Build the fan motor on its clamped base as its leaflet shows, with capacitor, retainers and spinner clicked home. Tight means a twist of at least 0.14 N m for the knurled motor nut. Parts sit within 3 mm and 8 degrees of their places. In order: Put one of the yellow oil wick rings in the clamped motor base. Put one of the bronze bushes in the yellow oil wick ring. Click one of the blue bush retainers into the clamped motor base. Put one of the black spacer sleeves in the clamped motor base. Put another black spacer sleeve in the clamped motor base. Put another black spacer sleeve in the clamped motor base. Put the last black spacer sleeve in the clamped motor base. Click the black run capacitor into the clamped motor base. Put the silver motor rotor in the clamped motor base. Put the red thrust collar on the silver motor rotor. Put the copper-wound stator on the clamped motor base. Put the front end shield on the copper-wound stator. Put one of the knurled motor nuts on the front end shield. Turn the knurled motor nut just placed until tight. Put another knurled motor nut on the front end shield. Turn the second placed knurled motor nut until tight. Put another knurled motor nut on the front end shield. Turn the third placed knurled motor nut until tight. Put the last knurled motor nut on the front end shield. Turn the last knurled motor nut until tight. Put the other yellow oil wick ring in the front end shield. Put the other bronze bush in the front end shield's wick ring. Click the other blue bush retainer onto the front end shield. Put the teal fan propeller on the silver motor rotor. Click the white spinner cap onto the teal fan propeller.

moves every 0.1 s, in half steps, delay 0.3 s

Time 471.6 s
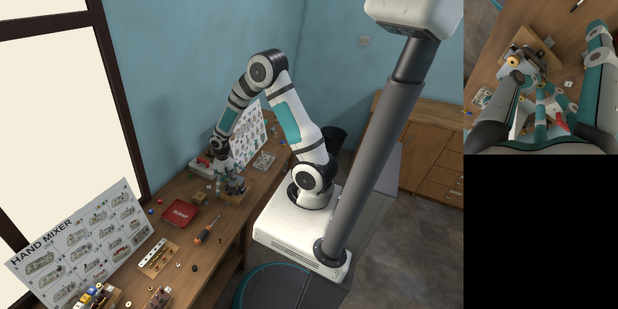C536 R497706480512599507427505568011t500487645i599468640m508510646r491511646l399468640e529557440

R506496502500554500500
R506496500500554500500i498501501m479476475l504501502
R506496500500552500500m478476475l506502503
R506496500500532500500
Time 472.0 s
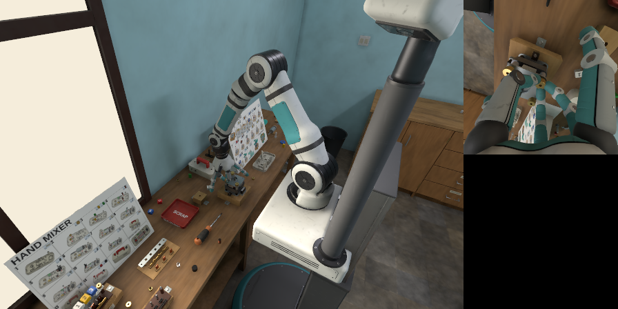C536 R497706480514599501461504592011t500487645i591470644m509510646r492511646l401468640e529558442

Rm476477475r516475478l505502503
R504496499498502499500r515475478l505502502
hold
hold
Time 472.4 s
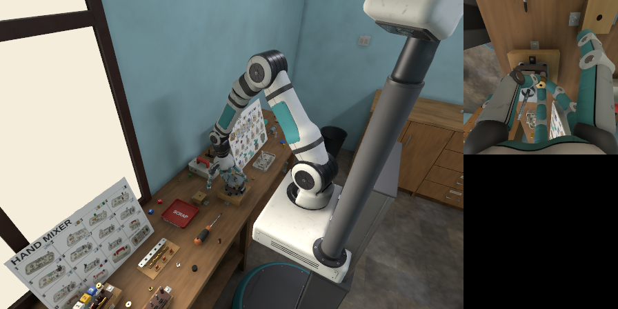C536 R497706480513599497494504600011t500487645i589471645m511509646r494512645l406469643e529558443

Rt500526481m481480481r512479483
Rt500511494m491492494r505491495l499500500
Rt500499500m499500500r500501500
Rm500501500
Rt500500499r499500499
Rt500500499m499500499r499500499
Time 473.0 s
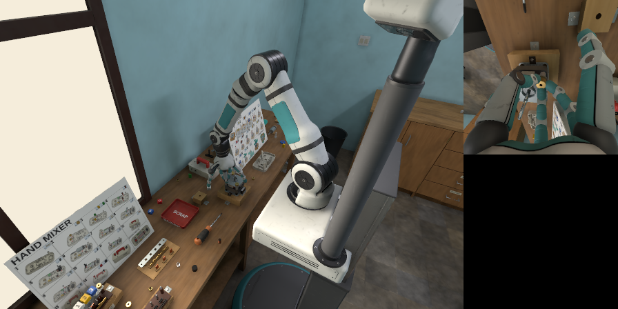C536 R497706480513599496496504600013t500486646i589471645m511510647r494512646l410471645e529558443

Rt500498500m500501499r498502500
R503500499t500495500i507498497m502505499r496504500l494498497
Rt500494501i513496492m501506499r496504501l487495492
Rt500497501i513496492m500506499r496503501l487495492
R502498501500496500500i513496491m499503500l487496491
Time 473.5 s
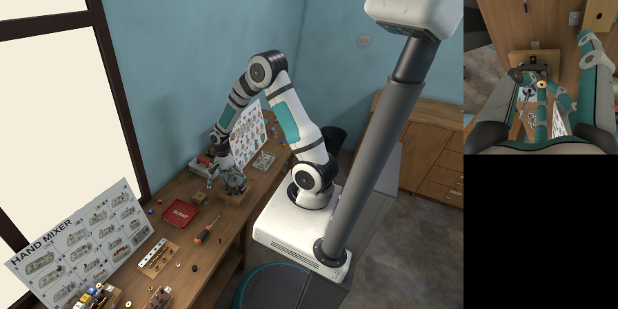C536 R497706480513599496495505600018t500483646i589471645m514512647r492514646l410471645e529558443

R500498500501466503500i511496492l490497492
R501498498501430504500i509497493m499500501r499500500l491497493
R501498496501412503500i505498495
R499498497502410501500i503499497
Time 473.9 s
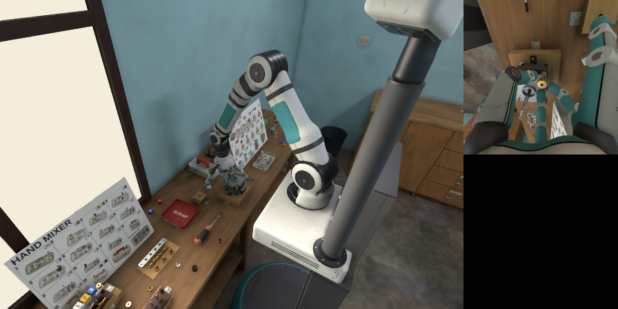C536 R497706480513599497490505599027t500479647i605466636m513518646r488517646l395466635e529558443

R499498497501410498500
R499500497501414498500t500502500m499498500r500499500
R501500498501446498500t500505500m497495500r502496500
R502498501501482498500t500505500
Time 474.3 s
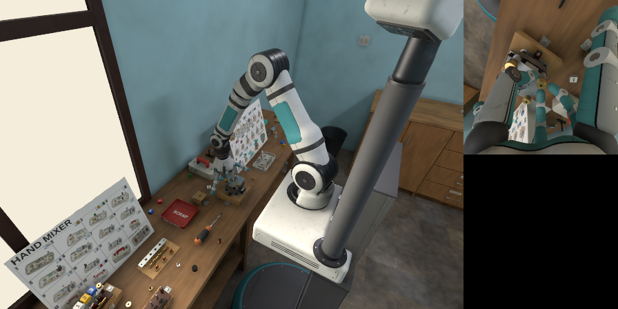C536 R497706480511599506431504572027t500479647i610464632m513518647r488517646l387463629e529557441

Rt500506499m496495499r503496500
Rt500506500m496495499r503496500
Rt500501500m496495500r503496500
Rt500505497i502499498m497496498r503496498
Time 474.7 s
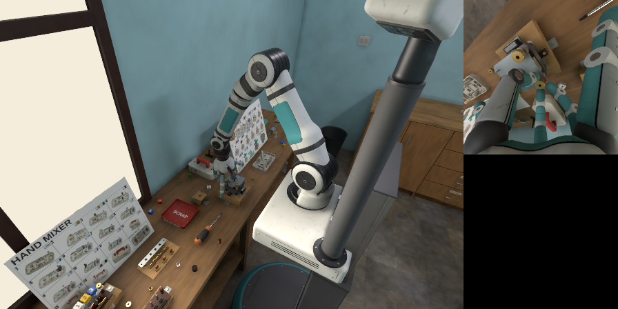C536 R497706480510599510411505545019t500483647i610464631m510514647r489514647l387463629e529556439

Rt500519487i499500500m490486489r510486489l502501502
Rt500531476i497501503m484478479r517478480l505502505
Rt500534471i494502505m482475476r519475476l507502506
Rt500533472i495502504r519476477l507502506
Ri495502504l506502505
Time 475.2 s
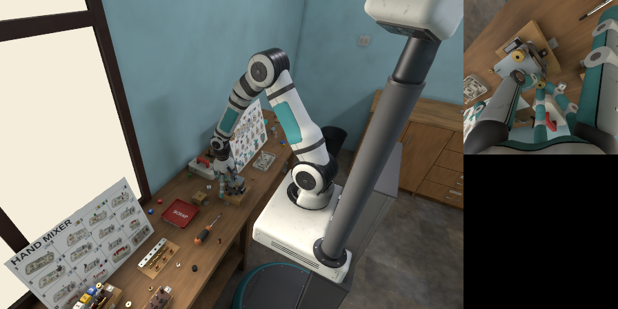C536 R497706480510599510411505546013t500485647i610464632m508511647r491512647l388463630e529556439

R502496501502502501500t500532473i495502504l506502505
R502496501500520500500t500532474i495501503
R501496503500542500500i498501502m482476477
R501496503500552500500
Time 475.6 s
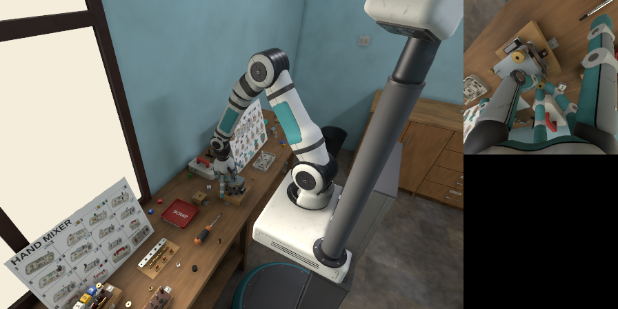C536 R497706480510599510411505546011t500487645i603467637m508510646r490511646l395466636e529556439

R503496503500554500500i497501502
R504496501500554500500i498500501m479478477r516475478
R502496501500554500500m477479476r514475479l501500501
R502496501500554500500i499500501m475479476r512474479
